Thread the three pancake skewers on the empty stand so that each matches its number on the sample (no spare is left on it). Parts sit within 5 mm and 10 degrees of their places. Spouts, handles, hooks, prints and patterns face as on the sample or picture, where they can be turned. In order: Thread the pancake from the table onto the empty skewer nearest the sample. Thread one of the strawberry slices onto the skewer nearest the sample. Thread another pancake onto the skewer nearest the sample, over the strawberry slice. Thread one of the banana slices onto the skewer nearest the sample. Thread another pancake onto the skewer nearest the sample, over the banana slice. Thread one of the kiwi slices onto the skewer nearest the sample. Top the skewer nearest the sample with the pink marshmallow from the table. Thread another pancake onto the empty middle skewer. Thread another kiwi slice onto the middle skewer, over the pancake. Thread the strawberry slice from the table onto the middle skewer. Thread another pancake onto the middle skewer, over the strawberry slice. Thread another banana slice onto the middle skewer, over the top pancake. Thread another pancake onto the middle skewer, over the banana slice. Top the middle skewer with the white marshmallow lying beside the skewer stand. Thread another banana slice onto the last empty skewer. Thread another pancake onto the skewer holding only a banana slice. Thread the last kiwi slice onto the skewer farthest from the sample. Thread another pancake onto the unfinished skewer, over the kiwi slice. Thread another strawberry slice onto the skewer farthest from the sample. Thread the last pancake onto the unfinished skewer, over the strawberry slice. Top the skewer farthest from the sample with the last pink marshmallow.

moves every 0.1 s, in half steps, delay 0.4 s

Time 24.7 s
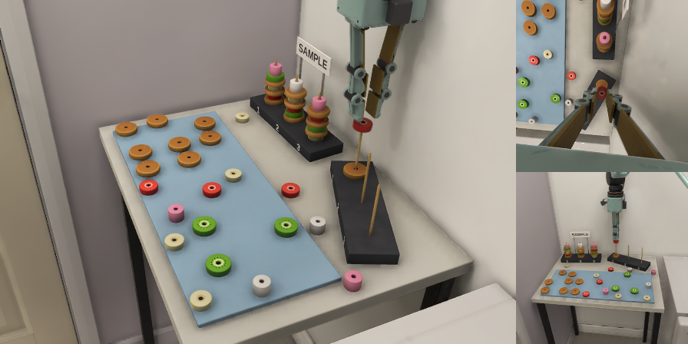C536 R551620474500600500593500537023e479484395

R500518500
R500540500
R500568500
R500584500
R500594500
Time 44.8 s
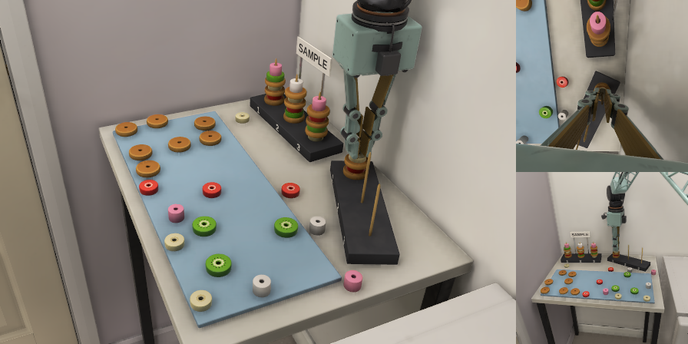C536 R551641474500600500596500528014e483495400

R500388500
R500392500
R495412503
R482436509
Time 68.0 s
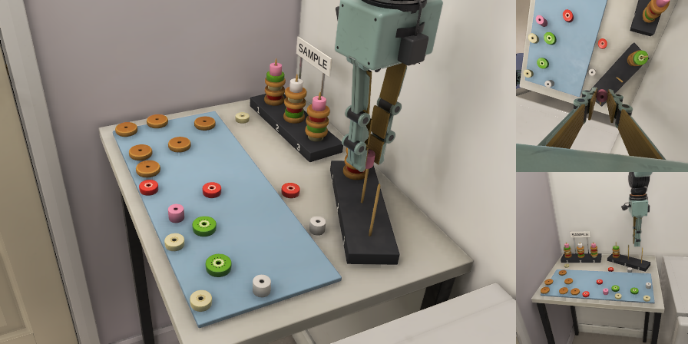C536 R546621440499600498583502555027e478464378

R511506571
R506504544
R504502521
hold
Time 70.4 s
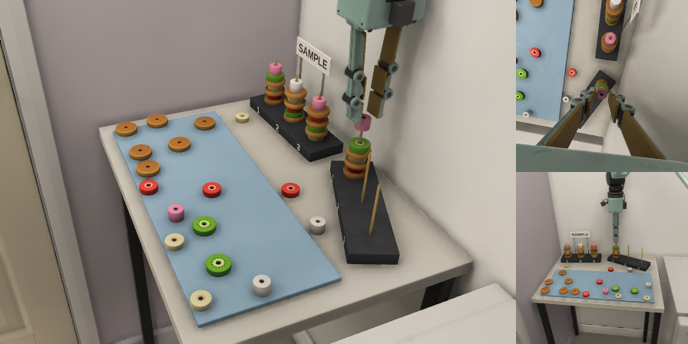C536 R551619474500600501588499547032e480484395

hold
hold
hold
R500514500
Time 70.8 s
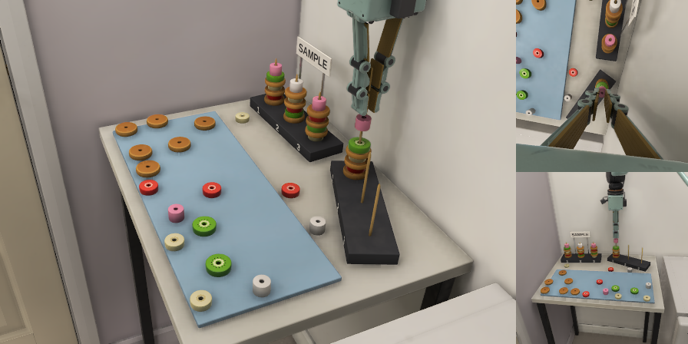C536 R551617474500600500588500547014e479483395

R500530500
R500548500
R500552500
R500544500
R500532500
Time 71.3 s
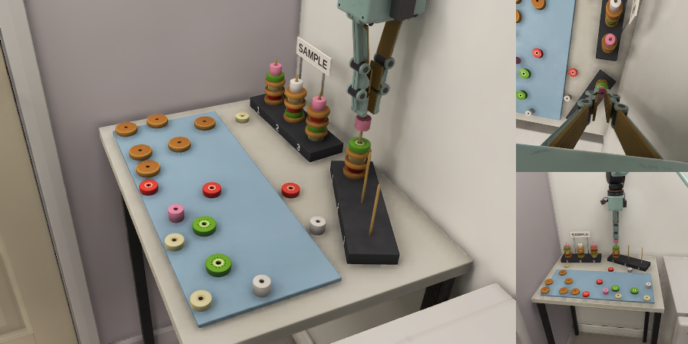C536 R551619474500600500588500547014e479483395

R500516500
hold
hold
hold
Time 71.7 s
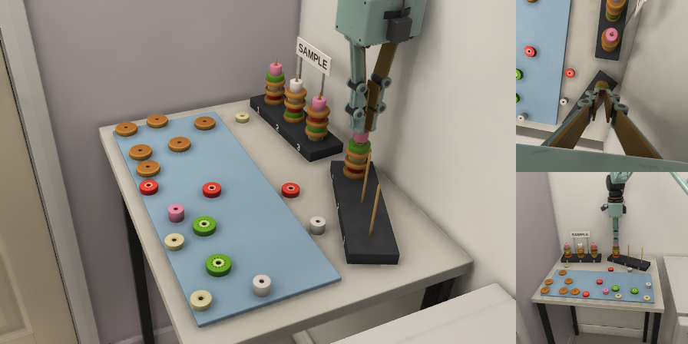C536 R551628474500600500588500547014e481488397

R500482500500500500540
R496462500500500500540
R474456506500502500540
R449468515500504500540
R421486526498512501528
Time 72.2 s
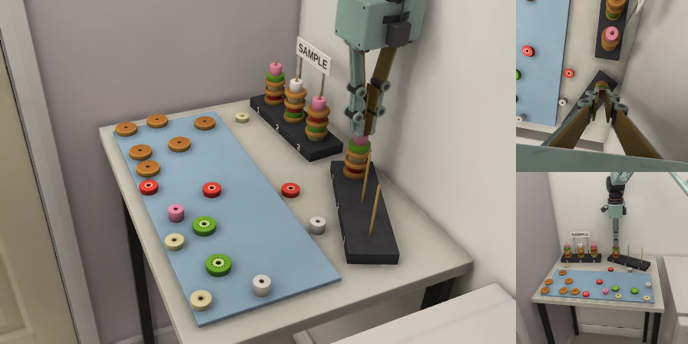C536 R551629474500600500588500547014e481489397

R402496532498520501500
R393506532498526501500
R393514532498530501500
R395522531500530500500
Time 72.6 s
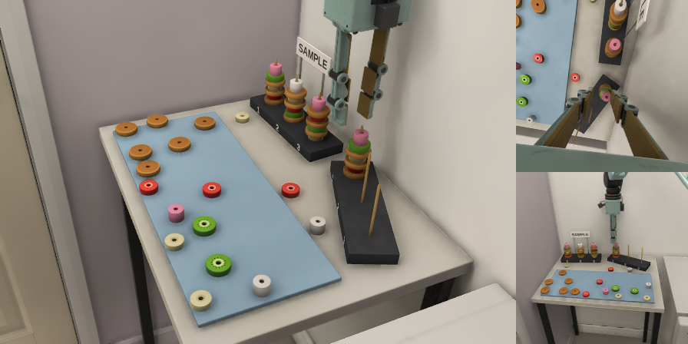C536 R544622476500600501589500545053e477483396

R397534532501530502500
R399540531499530503500
R401540530499530503500
R399542531501530502500
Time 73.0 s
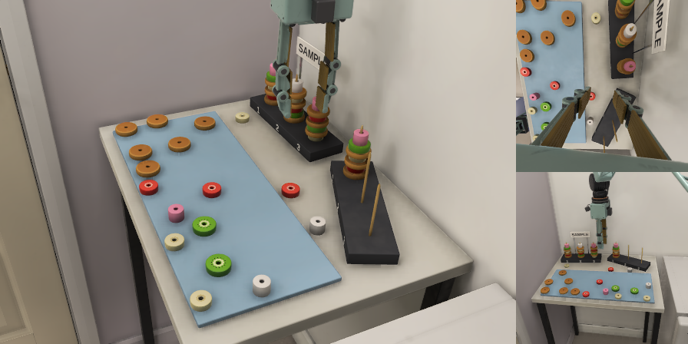C536 R522623483501600500597499526059e465476401

R401542530501530502500
R403542529501528502500
R401544530502528504500
R401542530502528504500
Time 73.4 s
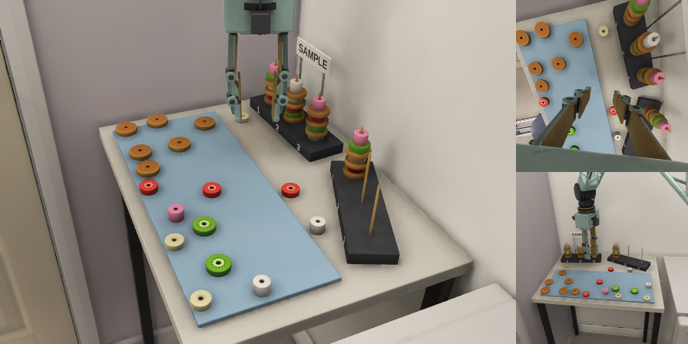C536 R500632490501600500600499504059e454475408

R404540528501526502500
R420532524501518502500
R441524516501510502500
R467514510
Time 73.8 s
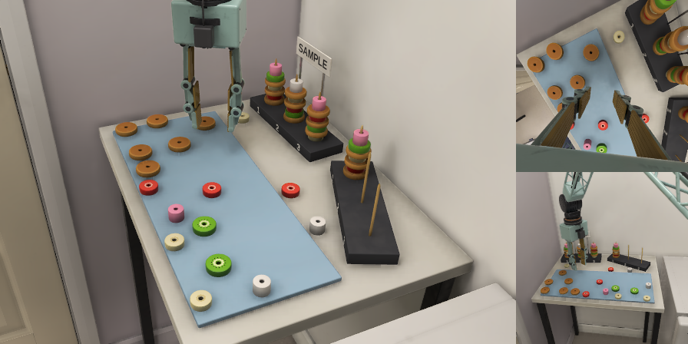C536 R479641496501600500598499482059e443477415

R485508505
hold
hold
hold
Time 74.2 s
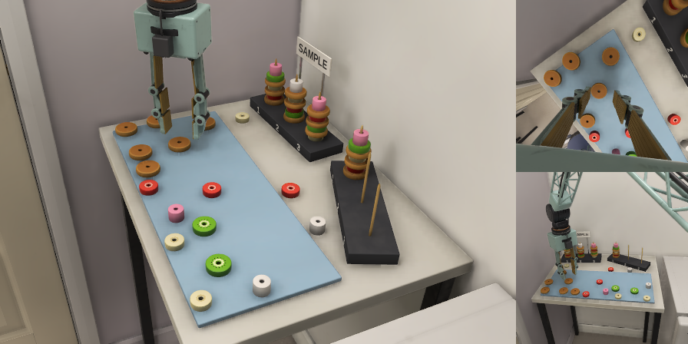C536 R463647501501600500595499470059e433480421

hold
R500514500
R500528500
R500536500
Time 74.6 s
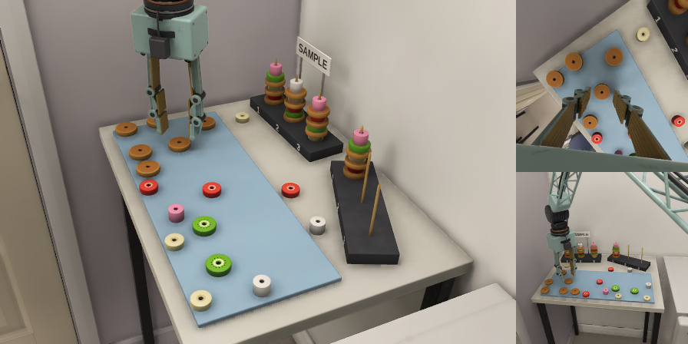C536 R462648501500600500596500470059e433481422

R500532500500500500488
R499520498
hold
R500500500
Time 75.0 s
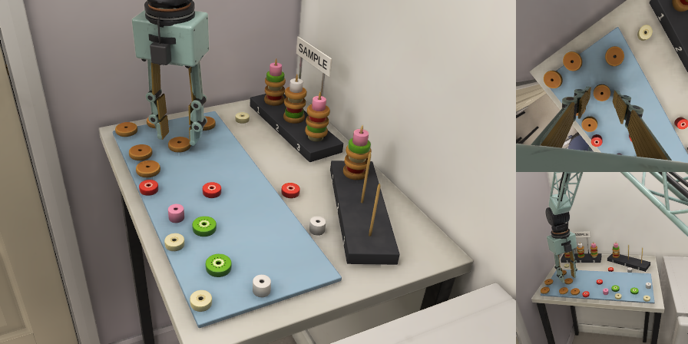C536 R463652501500600500596500470059e433483423

hold
hold
hold
hold
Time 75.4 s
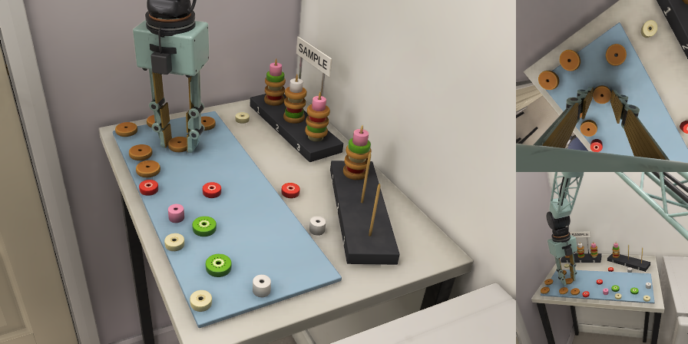C536 R462655501500600500596500470047e434486424

hold
R502478499
R509456495
R533442481500504500500
R561448465500510500500
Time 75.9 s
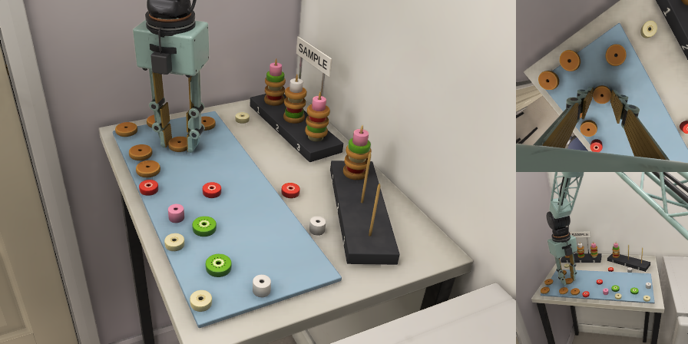C536 R462655501500600500596500470047e434486424

R582458454499518503500
R591464450499524503500
R594470450498528501500
R595472448497530499500
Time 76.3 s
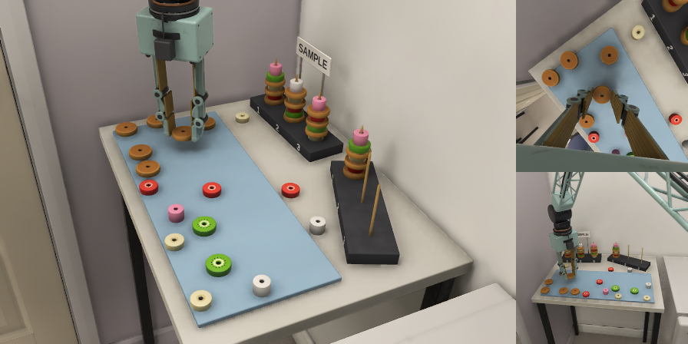C536 R467647499501600500595500469047e434480421

R595470448499530498500
R593470449499530498500
R593470449499530498500
R591472450497530499500
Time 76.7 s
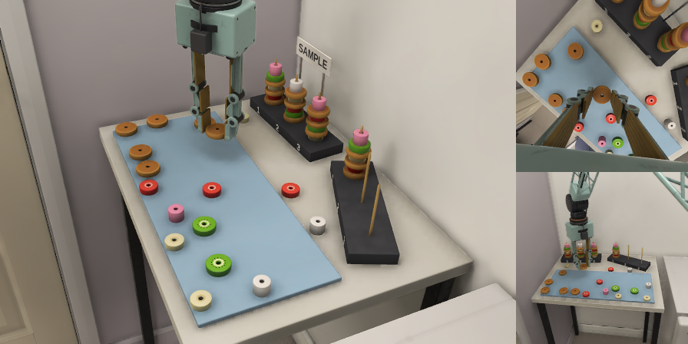C536 R486639488499600501588501452047e445475412

R593470449497530499500
R593468449497528499500
R593470449499528498500
R593472449499530498500
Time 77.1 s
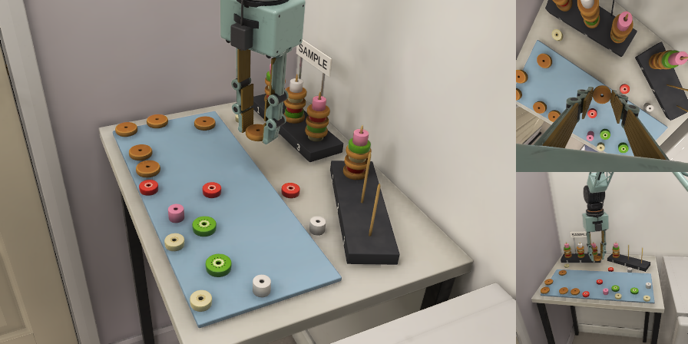C536 R506633477499600501575501434047e456471403

R593472449499530498500
R593478449496528497500
R587484451498520496500
R577494457499512498500
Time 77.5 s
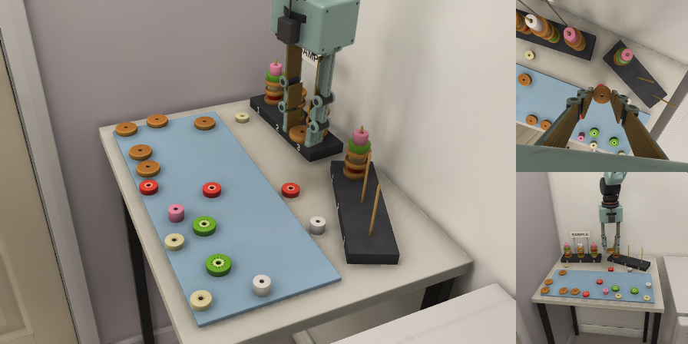C536 R526626466499600501559501419047e466469394

R556498469499506498500
R535502480
R514502493
hold
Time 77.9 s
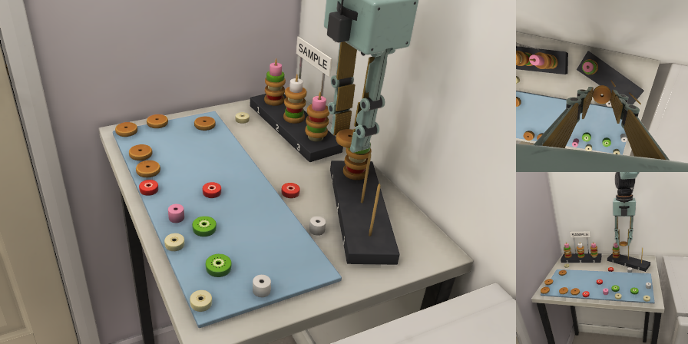C536 R544622455499600501544501410047e476470386

hold
hold
hold
R498510501
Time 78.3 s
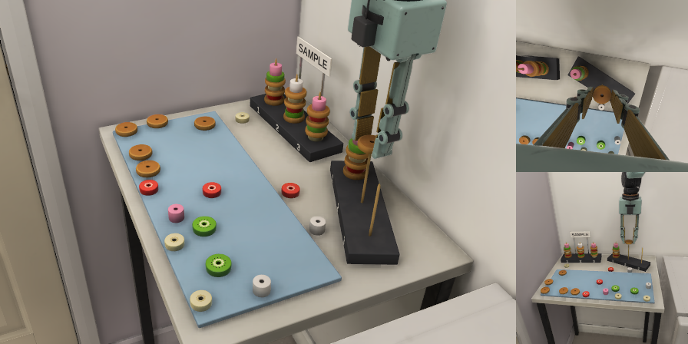C536 R551622452499600500542501409047e481472383

R498520501
R498524501
R500518500500500500508
R500510500
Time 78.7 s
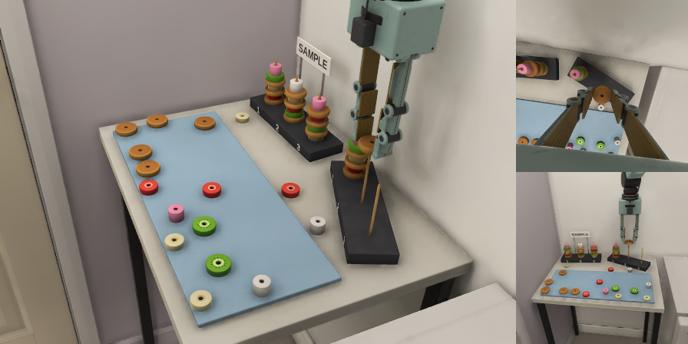C536 R551622452500600500542500409047e481472384

hold
hold
R500494500
R501476502
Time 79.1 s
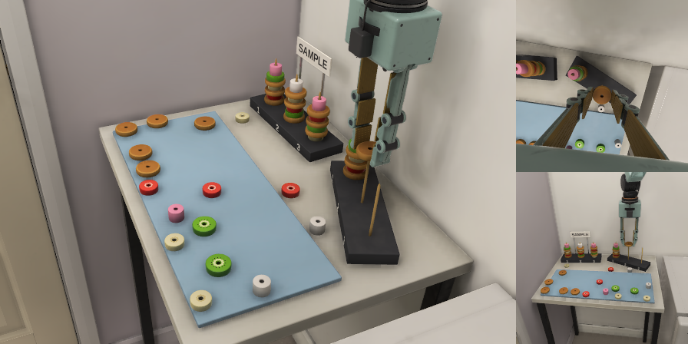C536 R551627452500600500542500409048e481474385

R503460501500500500473
R502462499
R499482498
R500498500
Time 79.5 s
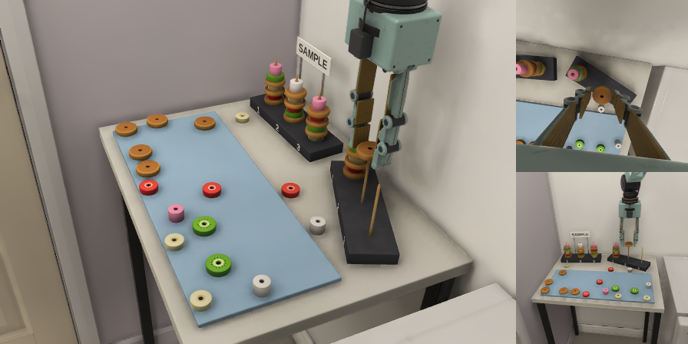C536 R551626452500600500542500409055e481474385

R500500500
hold
hold
hold
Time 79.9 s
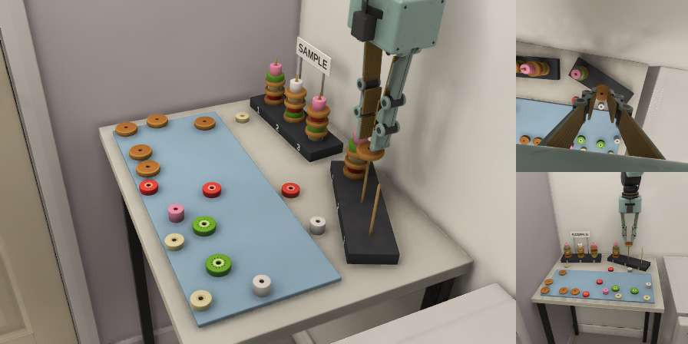C536 R551620452500600500542500409028e480471383

hold
R500520500
R500542500
R500574500
R500594500
R500604500
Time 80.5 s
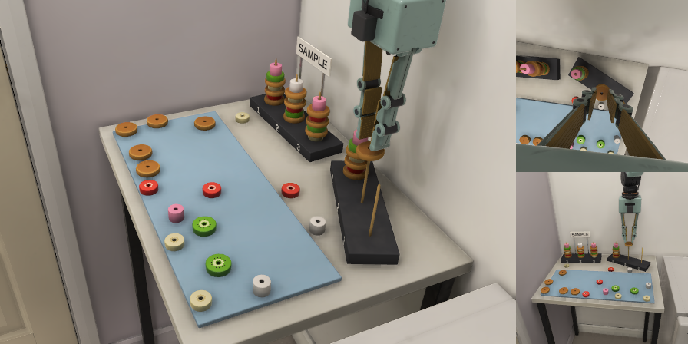C536 R551620452500600500542500409028e480471383

R500600500
R500574500
R500548500
R500522500
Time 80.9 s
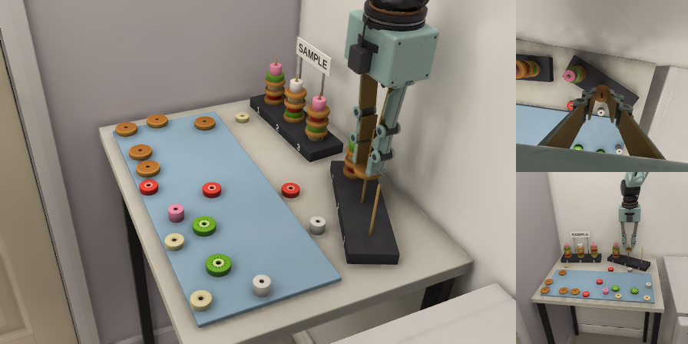C536 R551636452499600500542500409028e483478386

R500508500
hold
hold
hold
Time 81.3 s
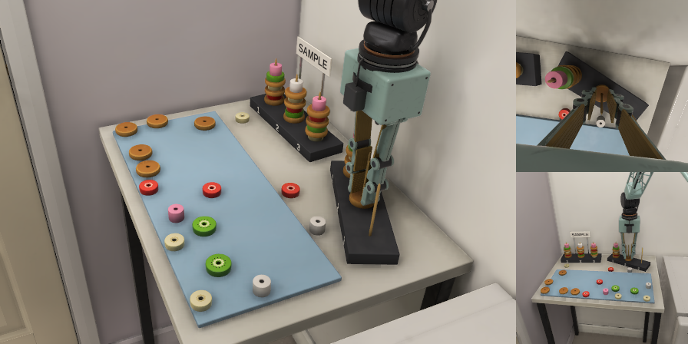C536 R551649452499600500542500409028e487487390

R480490492
R458480483500502500500
R427478476500506500500
R406488474500512500525
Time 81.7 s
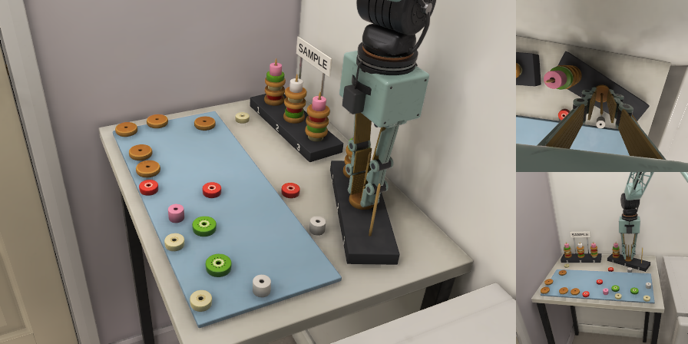C536 R551650452500600500542500409028e487487390

R391498474498518501500
R390500477498522501500
R389504480497524504500
R388504478497524504500
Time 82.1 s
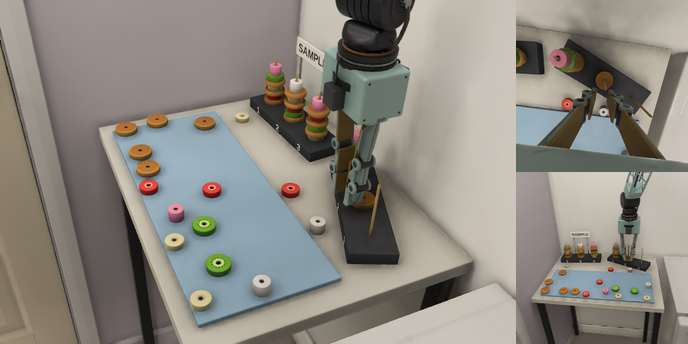C536 R540647448500600501539501408028e483480389

R389502480497524504500
R389502480497524504500
R389504480498524505500
R393504480498522505500
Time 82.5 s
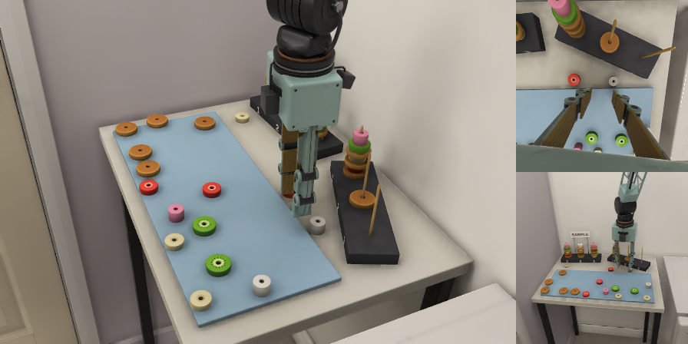C536 R517647443502600501524501403053e471468389

R411502484497516504500
R434502489497510504500
R461502493
R483502497
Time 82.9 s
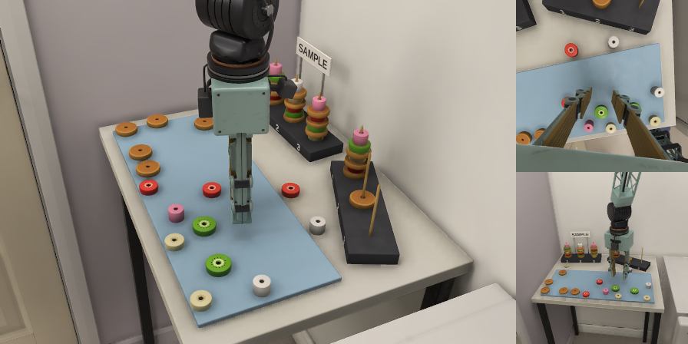C536 R493648439501600501506501400053e459461391

hold
hold
hold
hold
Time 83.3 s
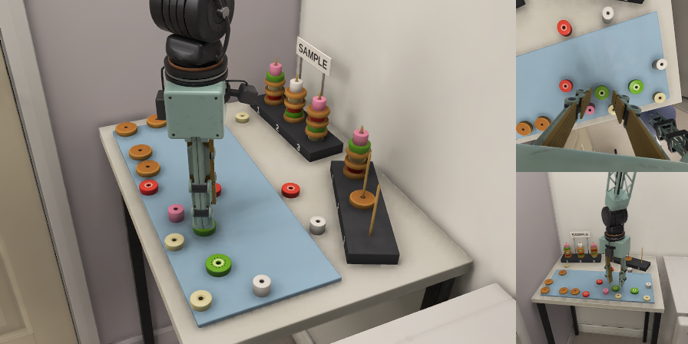C536 R481648436501600500499500400053e451457393

R500514500
R500528500
R500536500
R500532500502500499487
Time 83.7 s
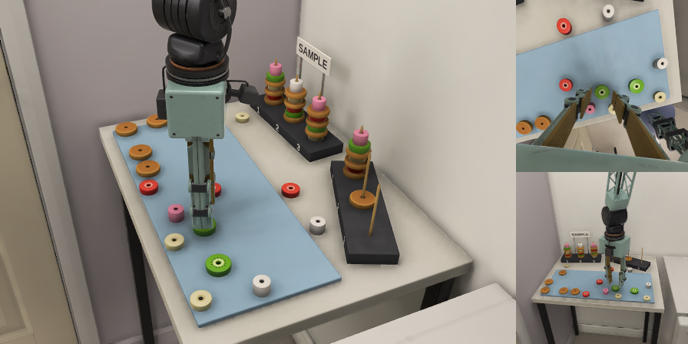C536 R481648436500600500500500400053e452458393

R499520498
R500508500
hold
R500500500
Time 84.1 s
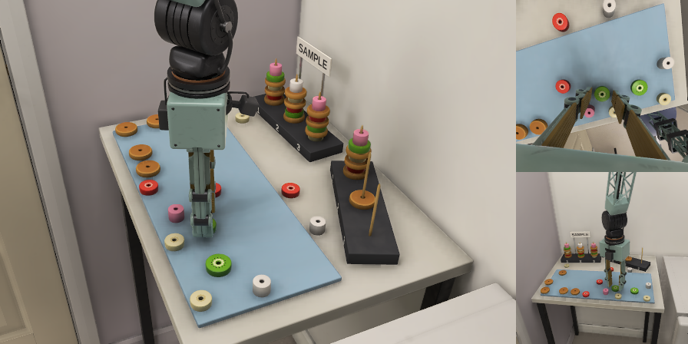C536 R481654437500600499500499400053e453461396

hold
hold
hold
hold
R503480501
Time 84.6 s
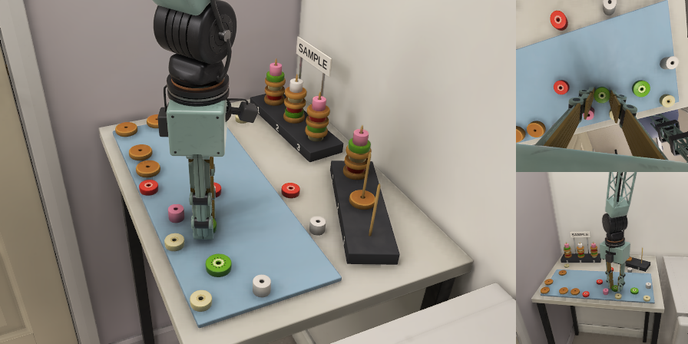C536 R480655436500600500500500400040e454463397

R508458503
R532442506
R560442512
R583448518
R591454521
R596460521
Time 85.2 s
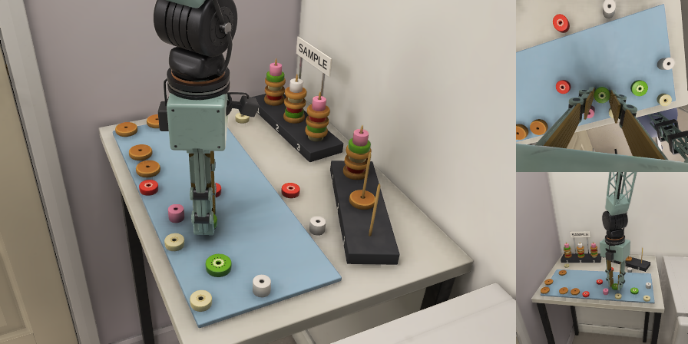C536 R481651437500600501500501400040e453460394

R598462520
R596460521
R596460521
R596460521
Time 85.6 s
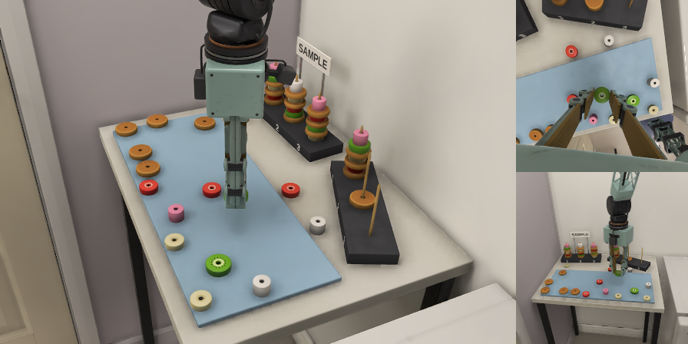C536 R497640440500600500500500400040e458457388

R596462521
R597466523
R596470521
R590480519
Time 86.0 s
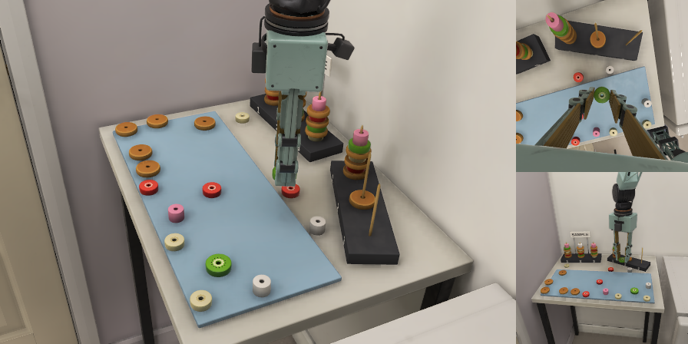C536 R517631444499600500500500400040e466459384

R581492518
R561500514
R536504509
R516502505
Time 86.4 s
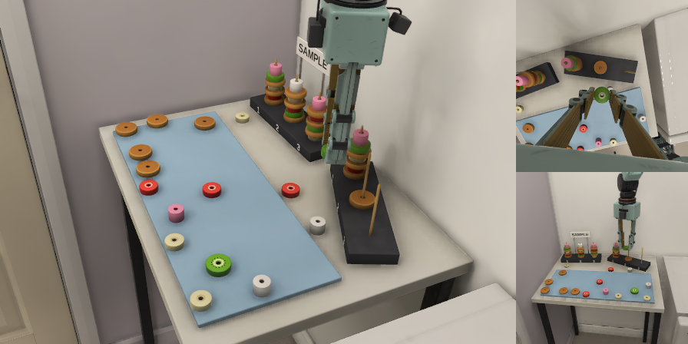C536 R537623449499600500500500400040e474465383

hold
hold
hold
hold
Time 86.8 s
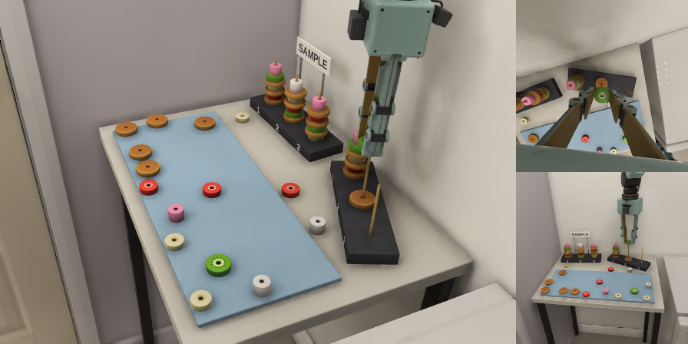C536 R551622452499600500500500400040e481472384

R498512501
R497520499
R498524501
R500518500500500500508
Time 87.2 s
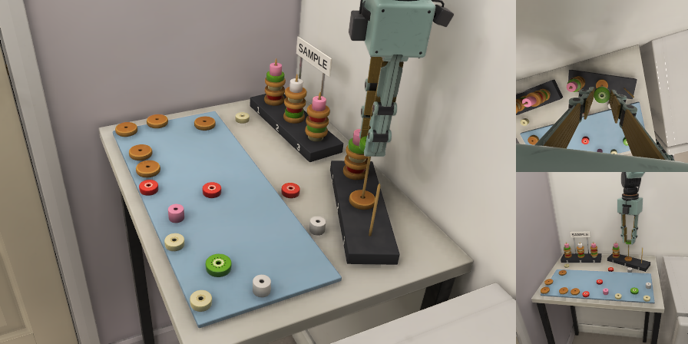C536 R551622452500600500500500400040e481472384

R500510500
hold
hold
R501496502
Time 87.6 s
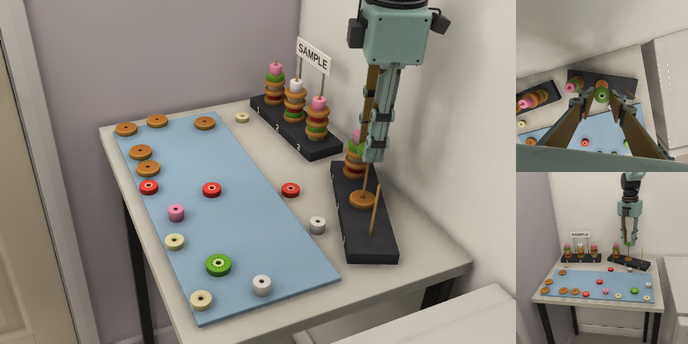C536 R551625452500600500500500400040e481473384

R503478501
R502460499500500500473
R500462500
R500482500
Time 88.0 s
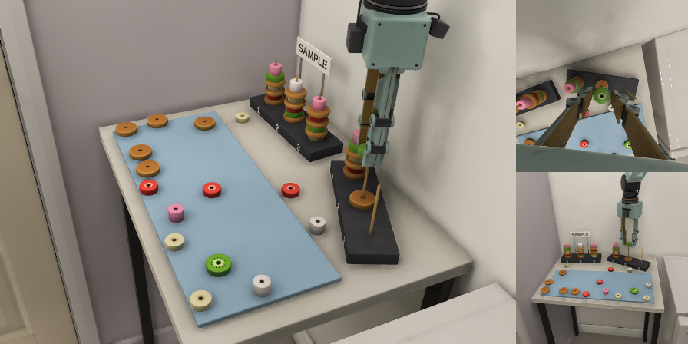C536 R551627452500600500500500400049e481474385

hold
hold
hold
hold
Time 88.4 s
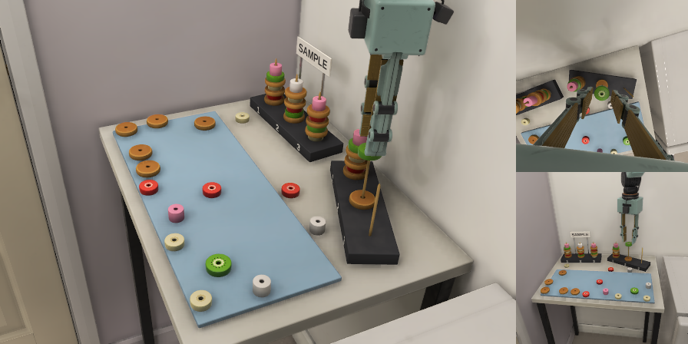C536 R551620452500600501500501400049e480471383

hold
hold
R500518500
R500538500
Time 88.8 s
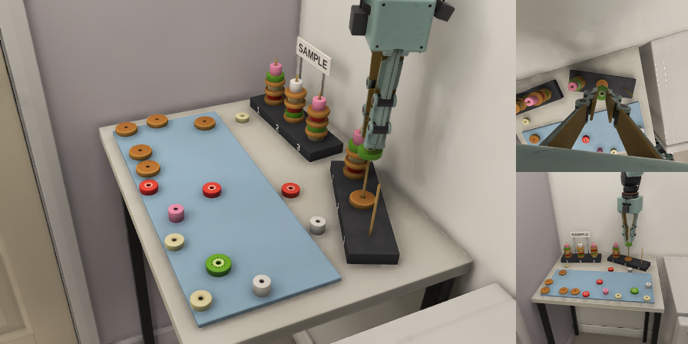C536 R551620452500600500500500400022e480471383

R500568500
R500584500
R500594500
R500590500
R500566500
